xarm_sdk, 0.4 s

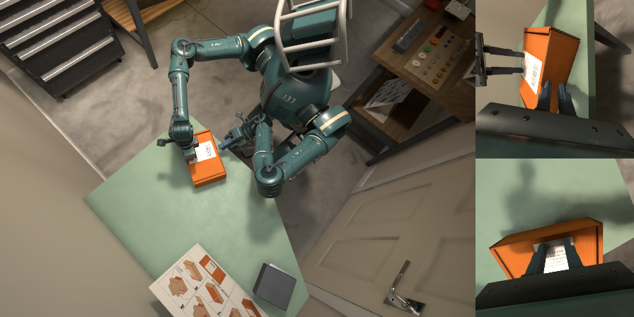R 500 -27 86, 0 0 -100, -22 -98 0, 34. L 360 7 58, 81 -19 -56, -55 12 -83, 14. Base. Camera 579 326 981, -25 -24 -94, -83 55 8
right.set_servo_cartesian([500.2, -27.1, 86.0, 179.9, -0.2, -12.5])
right.set_gripper_position(262)
left.set_servo_cartesian([360.1, 6.9, 57.7, -124.2, -0.5, -102.7])
left.set_gripper_position(108)
base.move(0.0, 0.0, 0.0)

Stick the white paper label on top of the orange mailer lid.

right.set_servo_cartesian([461.1, -18.3, 80.8, 180.0, 0.0, -12.3])
right.set_gripper_position(263)
left.set_servo_cartesian([364.2, 7.0, 48.5, -124.4, -0.5, -102.8])
base.move(0.1, 0.1, 0.0)
